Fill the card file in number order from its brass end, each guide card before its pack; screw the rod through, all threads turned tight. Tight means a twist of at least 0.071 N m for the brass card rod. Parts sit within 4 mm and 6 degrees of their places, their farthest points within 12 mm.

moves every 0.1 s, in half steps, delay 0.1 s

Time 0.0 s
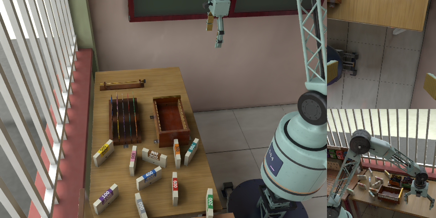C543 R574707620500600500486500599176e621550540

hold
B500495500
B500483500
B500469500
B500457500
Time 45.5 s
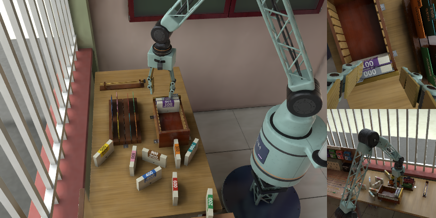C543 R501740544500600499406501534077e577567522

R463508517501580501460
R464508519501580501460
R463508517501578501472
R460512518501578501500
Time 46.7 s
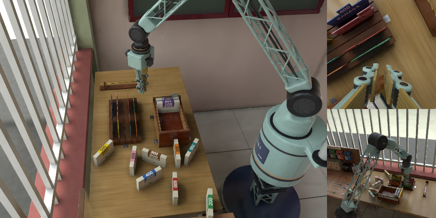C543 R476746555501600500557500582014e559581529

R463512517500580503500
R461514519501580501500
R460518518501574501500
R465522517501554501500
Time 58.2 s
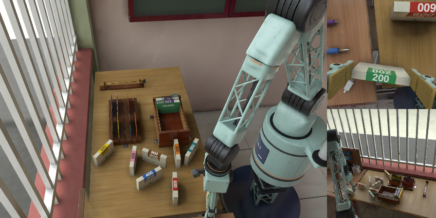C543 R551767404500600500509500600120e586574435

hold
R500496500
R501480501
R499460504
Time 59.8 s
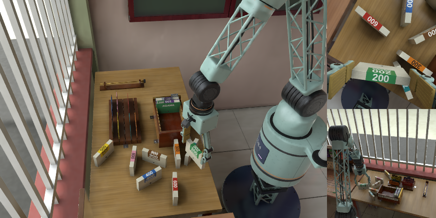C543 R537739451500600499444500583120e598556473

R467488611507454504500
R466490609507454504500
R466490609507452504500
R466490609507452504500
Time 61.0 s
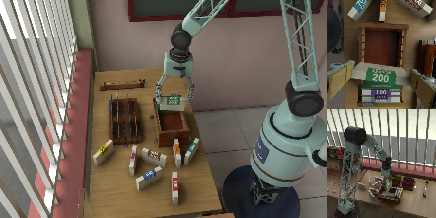C543 R516732521494600497400494493120e595556508

R484526553506490503500
R491530527
R498522509
hold
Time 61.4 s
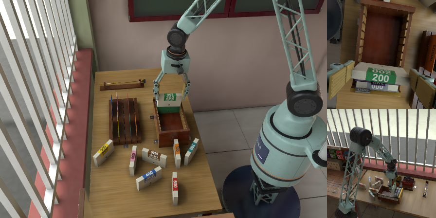C543 R513738531493600498401493486120e589559515

R500500500
hold
R499502501
R500514503
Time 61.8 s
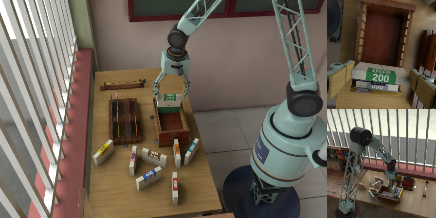C543 R513738531493600499401493486120e588560515

R502528507
R503534508
R506530505500500497500
R501524501501500496500
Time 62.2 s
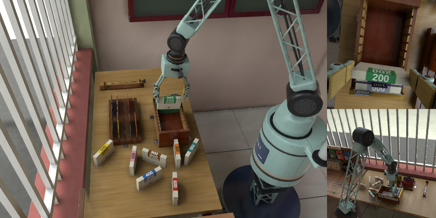C543 R513744533493600499401493486120e585562516

R496524502501500493500
R493524502502500491500
R492528500501500493500
R496530499
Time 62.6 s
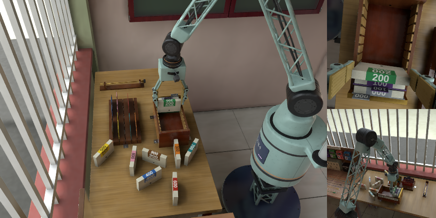C543 R512750533500600500401500486120e577566517

R500530500
R500522500501500501500
R500512500
R500506500
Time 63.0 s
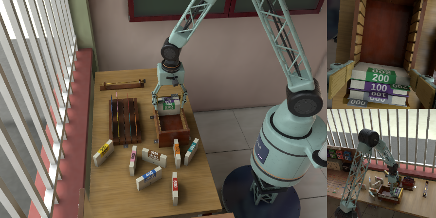C543 R512755533500600500401500486120e572569518

R500502500
hold
hold
R500500500500500500511
hold
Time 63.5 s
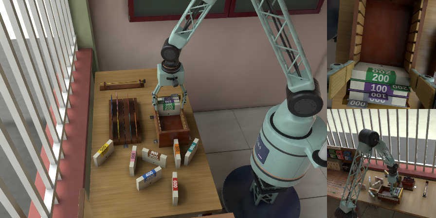C543 R512756533500600500401500486120e571570518

hold
hold
hold
R500496500
R500484500
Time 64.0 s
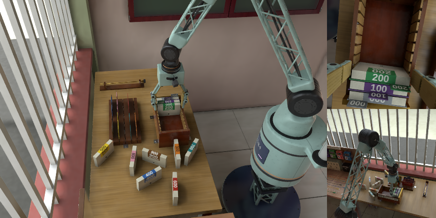C543 R512756533500600500401500486131e571570518

R500454500
R500430500
R503446500
hold
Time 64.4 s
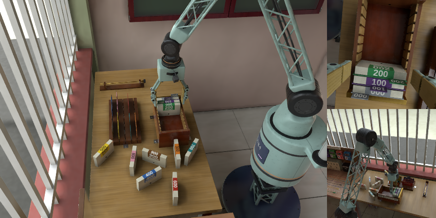C543 R512746533500600500401500486131e578565517

hold
hold
R490486493499502499460
R478474486499510499460
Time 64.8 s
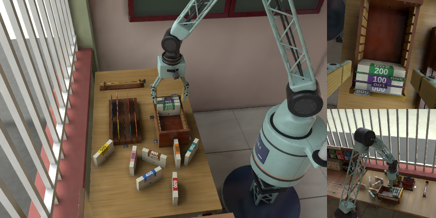C543 R512744533500600500401500486131e580564516

R468478476500536500460
R463492472500562500460
R463502472500574500460
R468504476500576500460
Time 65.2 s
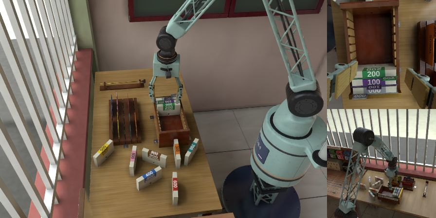C543 R506740528501600500401501512100e579565513

R469506477499576501460
R469506477499574501460
R469508477499574501460
R469510477500576503465
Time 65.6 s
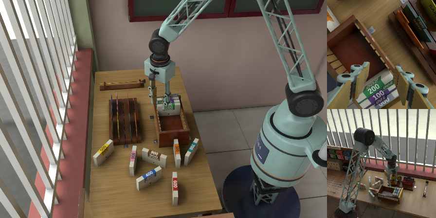C543 R499741523501600500424501564049e574567511

R469510477500576503500
R470508476499576501500
R471510479499574501500
R471510479499574501500
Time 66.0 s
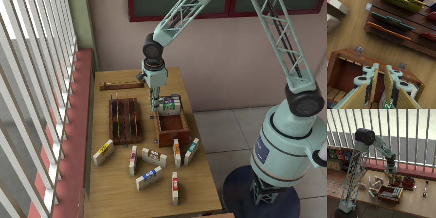C543 R492743518501600500472500596014e569570508

R470510476499576501500
R469510477500576500500
R471510479500576500500
R472512477500576503500
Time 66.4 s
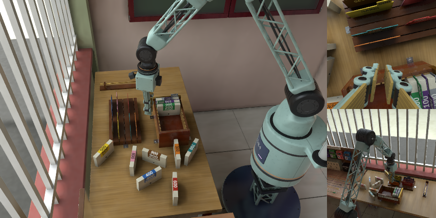C543 R485745513501600500529500596014e564574506

R470510476500574503500
R472510477499574501500
R469512480499576501500
R469512477499576501500
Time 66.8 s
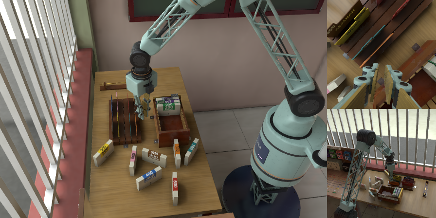C543 R479748508501600500577499564014e559577503

R469516475499570501500
R471520479500550503500
R477518484500528503500
R487510491499512501500
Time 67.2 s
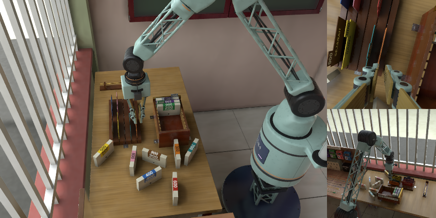C543 R472752504501600500598499520014e553581501

hold
hold
hold
hold
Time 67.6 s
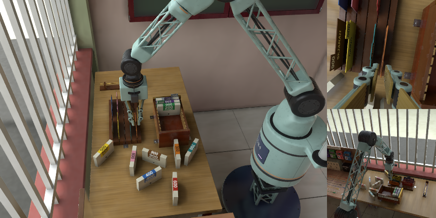C543 R471753502500600500599500514014e552583500

R500512500
R500522500
R500528500
R501522501
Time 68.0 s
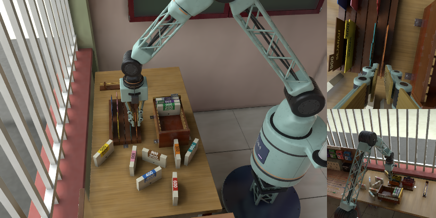C543 R471755502500600500599500514014e551584500

R500512500
R500504500
hold
hold
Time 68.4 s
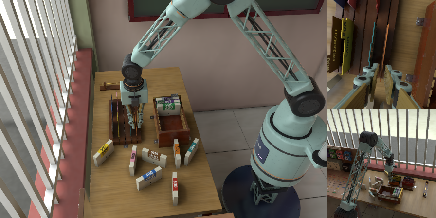C543 R471758502500600500599500514014e549585501

R500500500500500500486
hold
hold
hold
hold
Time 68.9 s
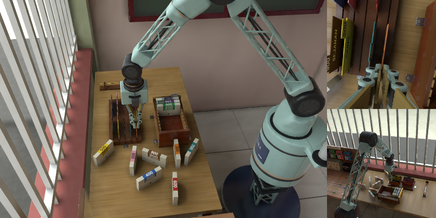C543 R471758502500600500599500514002e549585501

hold
R500498500
R500482500
R500462500
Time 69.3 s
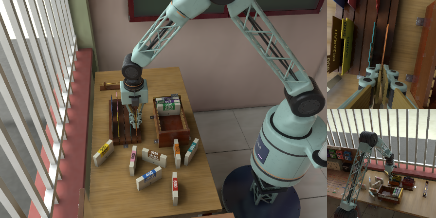C543 R471758502500600500599500514001e549585501

R500436500
R501422501
R515418508501494499500
R528424517501484499500
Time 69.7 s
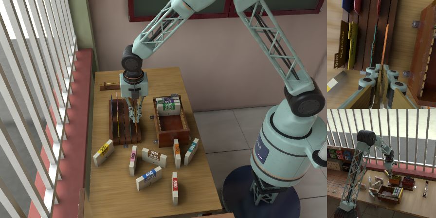C543 R471746503499600500599501514001e556579500

R544444526501466499500
R554466533501452499500
R560480535504444498500
R563482535504442498500
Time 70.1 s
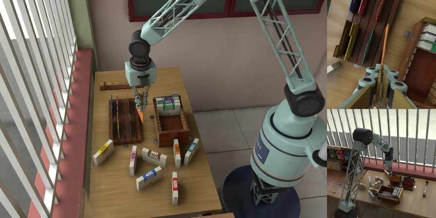C543 R480733508498600500593501538001e569570502

R563484535504444498500
R561486539503444500500
R561484537503444500500
R561484537503444500500
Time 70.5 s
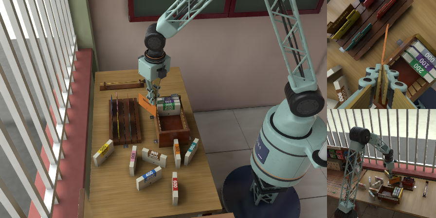C543 R493730516496600501568501574001e581563505

R561484537504444498500
R561486537504444498500
R563486535503444500500
R564490536503444500500
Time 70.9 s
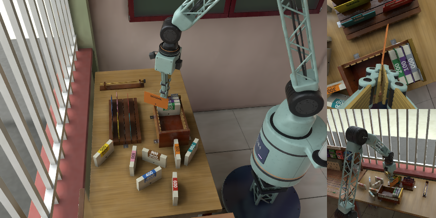C543 R507726524494600501531501595001e593557509

R563498538501446499500
R557508535501454499500
R539520525501472499500
R520526510501488499500
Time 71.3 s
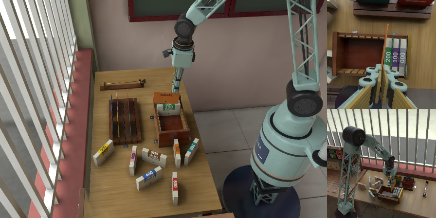C543 R520726532492600499491501600001e603553512

R506520503
hold
hold
hold
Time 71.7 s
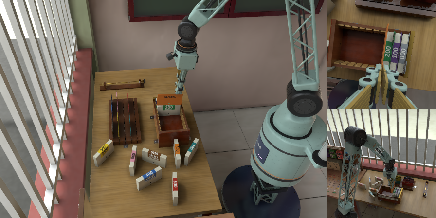C543 R523729533493600499485500599001e602554513

R499514501
R499528501
R500534503
R502530504
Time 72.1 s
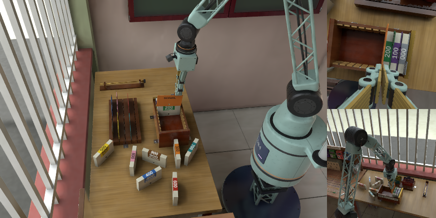C543 R523732533493600499486500599001e599555514

R503530503
R504530501501500499500
R503524500501500496500
R494520500501500493500
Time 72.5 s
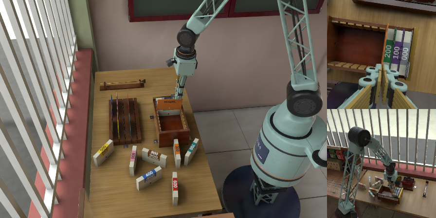C543 R524740534494600499486500599001e592558516

R491524498502500491500
R491526498502500491500
R493530499
R500528500
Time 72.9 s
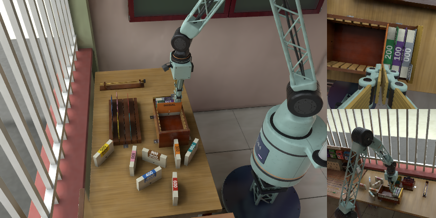C543 R522744533501600500486500599001e585562517

R501520499
R500514500
R499506501
hold
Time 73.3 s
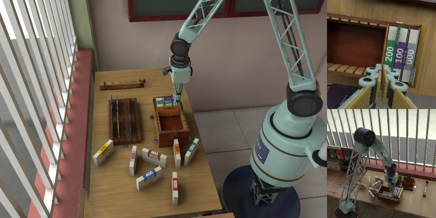C543 R522749533500600500486500599001e582564518

hold
R500498500500500500524
hold
R500498500
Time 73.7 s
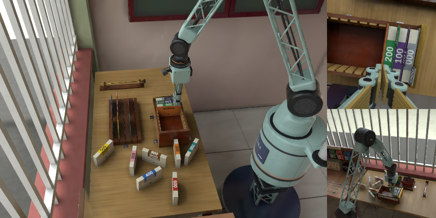C543 R522749533500600500486500599001e581564518

R500494500
R500480500
R500462500
R501440499
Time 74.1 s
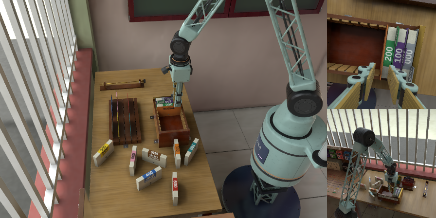C543 R522746534500600500486500599030e583563517

R501428490500498500500
R499448459500484500500
R498480428499466499500
R497510414500452497500
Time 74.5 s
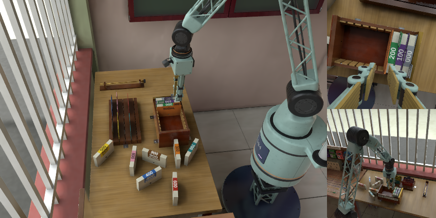C543 R522734528499600500477500597030e594557513

R499520415499442499500
R499526415497438500500
R500528416497438500500
R499528415497438500500
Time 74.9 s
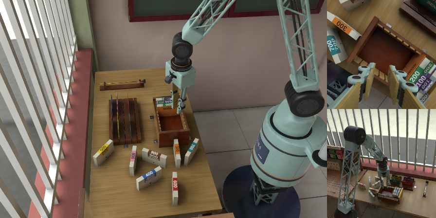C543 R522738509500600501439499579030e591558504

R499530415496440499500
R500528416496440499500
R500528416497438500500
R500532416497438500500
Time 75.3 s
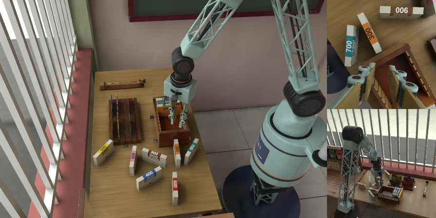C543 R521744491500600502410500543030e586560495

R500538419496440499500
R499544426496444499500
R500550435494452500500
R501548457494470500500
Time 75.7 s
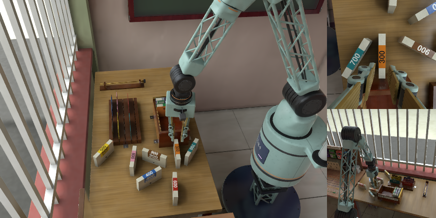C543 R521752475500600502400500501030e579564484

R500542482496488502500
R501524496
R501508499497500500500
hold
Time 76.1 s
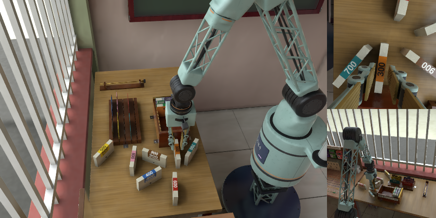C543 R521759471500600501400500492030e572569480

hold
hold
hold
R500514500
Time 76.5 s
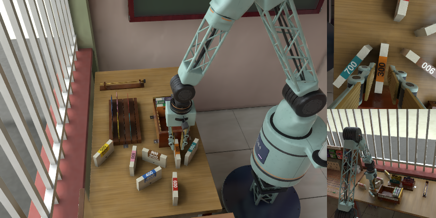C543 R521759471500600500400500492030e572569480

R500526500
R499532499
R501526499
R501516499
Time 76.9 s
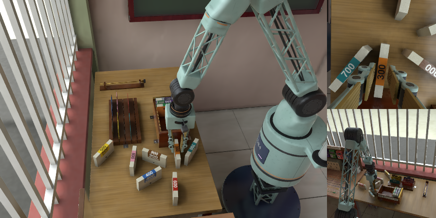C543 R521765470500600500400500492030e567572479

hold
R500500500
hold
R500500500500500500485
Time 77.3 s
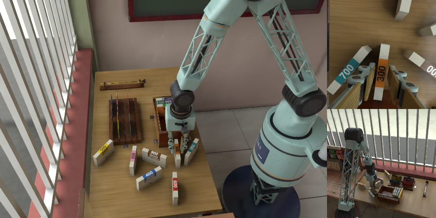C543 R521766470500600500400500492030e566573479

hold
hold
hold
hold
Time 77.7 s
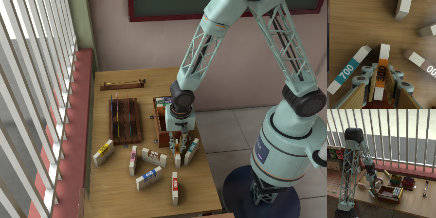C543 R521766470500600500400500492018e567573479

hold
R500500500500500500496
R501496493500506500500
R502494486500514500500
R505494477500522500500
R503498473500528500500
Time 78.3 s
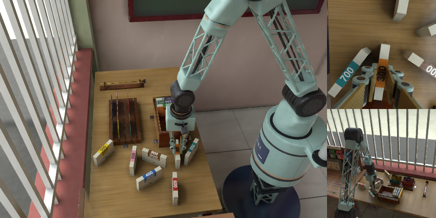C543 R521765469500600500400500497018e567572478

R503502476500524500500
R502506483499516499500
R501504490497508500500
hold
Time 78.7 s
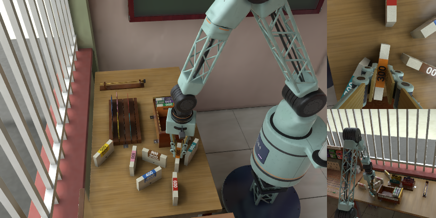C543 R522766464500600501401500514018e568573475

hold
hold
R500500500501500499510
hold
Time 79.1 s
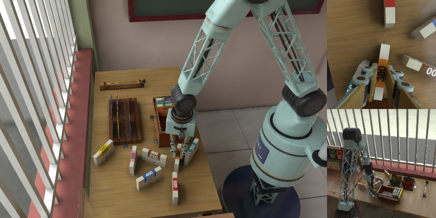C543 R522766463500600499401500516018e567573475

hold
hold
hold
hold
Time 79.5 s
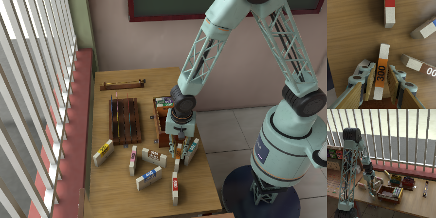C543 R522766463500600500401500516028e567573475

R500498500
R500492500
R500480500
R500466500
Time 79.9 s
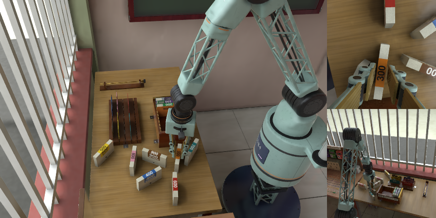C543 R522765463501600500401500516028e568572475

R500466500
hold
R500498500500500500500
hold
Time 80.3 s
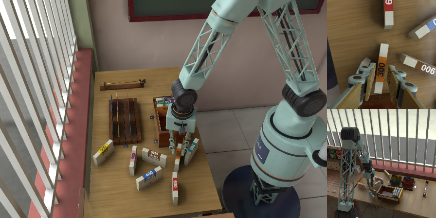C543 R522759463500600500401500516028e573569476

hold
hold
R500490500500514500540
R500480500500528500540
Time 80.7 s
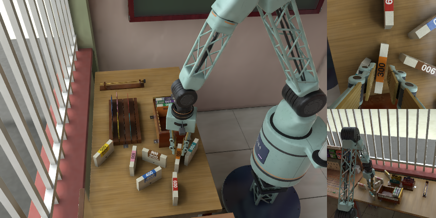C543 R522759463500600500401500516028e573569476

R503478500500542500540
R503484500500554500540
R506488500500558500540
R506488500500558500540
